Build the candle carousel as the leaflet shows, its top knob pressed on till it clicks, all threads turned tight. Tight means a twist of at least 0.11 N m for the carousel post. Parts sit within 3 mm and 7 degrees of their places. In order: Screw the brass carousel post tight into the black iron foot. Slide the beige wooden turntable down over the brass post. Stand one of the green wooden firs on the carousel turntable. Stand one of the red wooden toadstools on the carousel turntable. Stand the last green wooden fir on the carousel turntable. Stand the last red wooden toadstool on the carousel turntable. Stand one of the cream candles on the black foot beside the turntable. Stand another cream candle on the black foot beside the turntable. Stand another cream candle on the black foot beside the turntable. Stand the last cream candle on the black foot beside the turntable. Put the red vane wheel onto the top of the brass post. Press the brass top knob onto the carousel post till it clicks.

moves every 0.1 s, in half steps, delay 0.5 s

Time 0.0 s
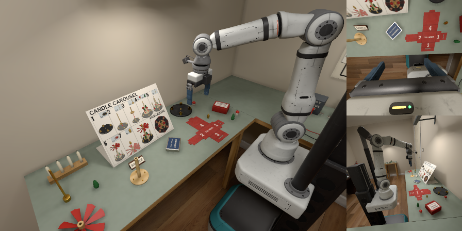C535 R525602427500600501571500571110e614525409

hold
R500494500
R500482500e500482500
R500464500e500464500
R500450500e502452500
R500446500e502454500
R500448500e502456500
R500456500e500456500
R500460500e500456500
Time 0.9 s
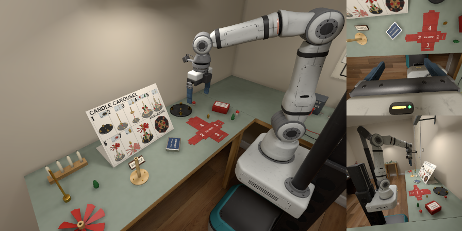C535 R525598427500600500571500571110e614522409

R500468500e498456500
R500482500e498472500
hold
hold
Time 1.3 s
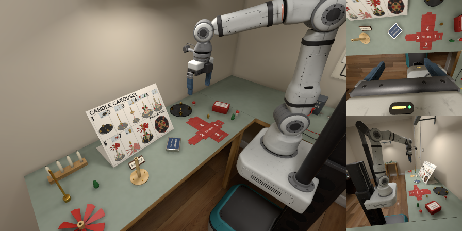C535 R525587427500600500571500571110e614513409

hold
hold
hold
B501500505
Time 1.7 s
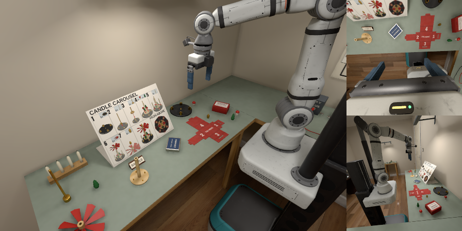C535 R525583427500600500571500571110e614507409

B502500514
B503500527
R500500498 B504500542
B505501556
R500500498 B507501569
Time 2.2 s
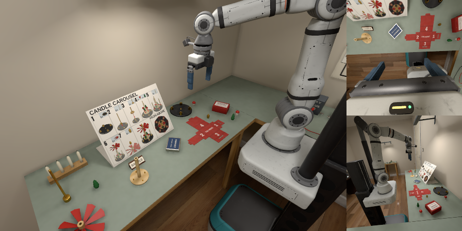C535 R525583427500600500571500571110e614507409

R500500498 B508501582
B510502593
R500500498 B510502603
B511503611
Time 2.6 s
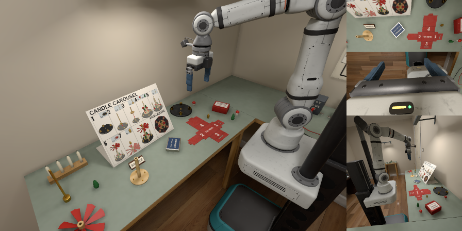C535 R522583421500600500566500575110e612507409

R500500498500498500500 B512504616
B512504617
B512505616
B510505612
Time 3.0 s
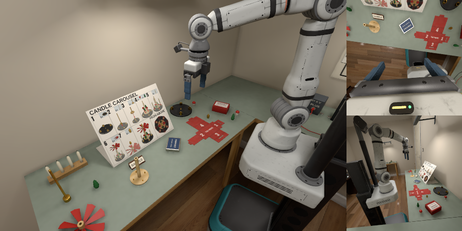C535 R517583403500600500552500585110e608507407

B509506608
B510509599
R496502496 B509509588
B506507577
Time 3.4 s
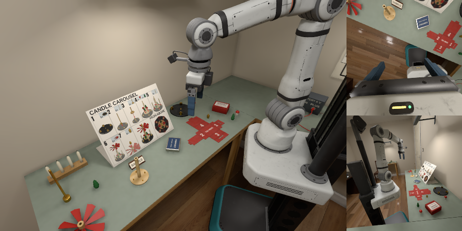C535 R516583378500600500529500596110e603507404

R505496508 B506509567
B507511554
B505510543
R503496506500502500500 B503510531
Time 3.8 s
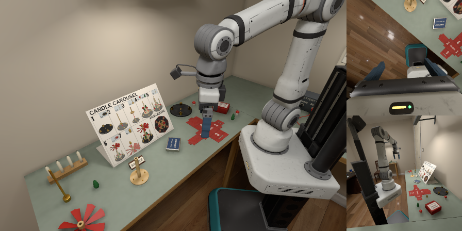C535 R520584353500600501505499600110e599507400

hold
R496502500 B504511505
B512511495
B522510481
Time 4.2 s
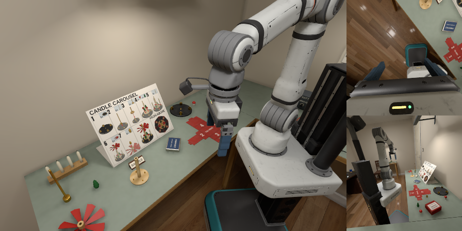C535 R526583341500600500491499600110e597507397

B530509462
B537507447
B543505434
R498500500 B548503424
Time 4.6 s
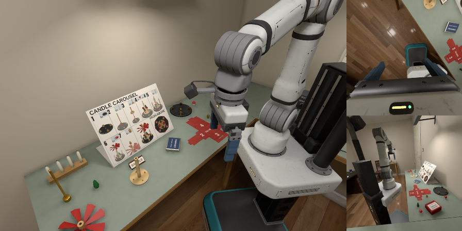C535 R527583337499600500488500599110e595507396

B551502417
R498500502 B551500414
B550499414
B547497419
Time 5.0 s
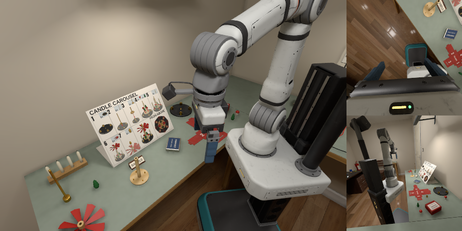C535 R510583339499600501491499600110e580507395

B542496427
B534495436
B527494449
B518493466
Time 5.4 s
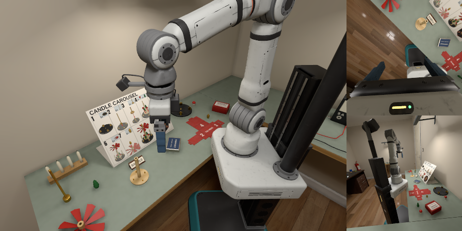C535 R482583349500600501503499600110e559507397

hold
hold
R506498495
hold
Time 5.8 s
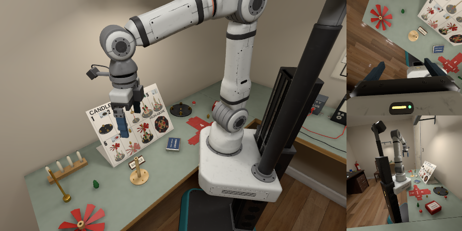C535 R461583363500600501516499599110e544507400

hold
hold
hold
hold
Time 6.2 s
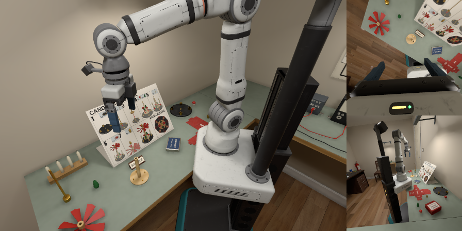C535 R459583365500600501518499598110e542507400

hold
R484508498500492500460 B500500500
R467520495500482500460
R437536492500468500460
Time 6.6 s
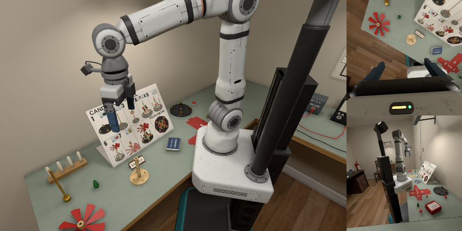C535 R458583366500600501519499598110e542507400

R414548489500456500460
R398558484500446500460
R388566483500440500460
R384568484498438500462
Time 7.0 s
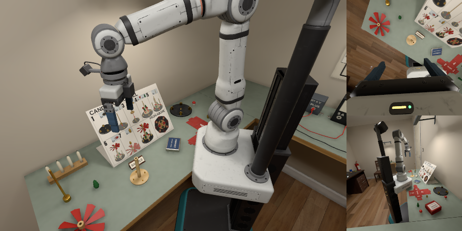C535 R455585365500600501513499599099e538508399

R384568484498438502500
R384566484498438502500
R384566484500438502500
R382566484500440502500
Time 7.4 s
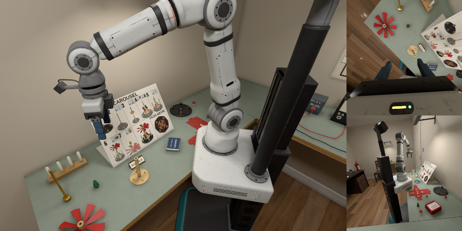C535 R435596363500600501477499597063e519512393

R384566484500440502500
R394562485498444502500
R408554485498450502500
R431538491500462502500
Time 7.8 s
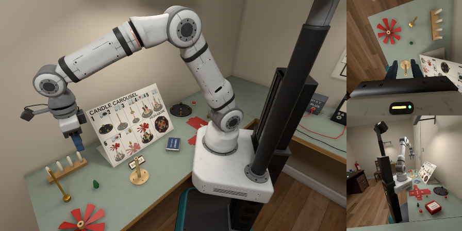C535 R412609359501600500438500579034e496525386

R453524495500474502500
R478510496
R494502499
R500498500500500500500
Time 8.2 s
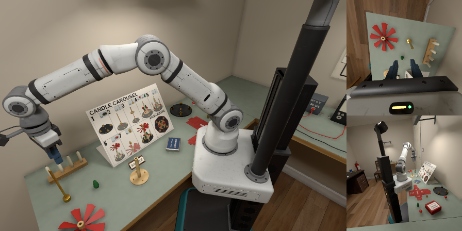C535 R390622356501600500413501549034e476543382

R502498500
R500500500
R502502500
R502512500
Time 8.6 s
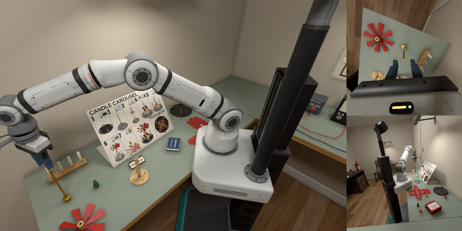C535 R384626356500600500408500538034e471550381

R502526500
R502548500
R502562500
R502564502
R500554502
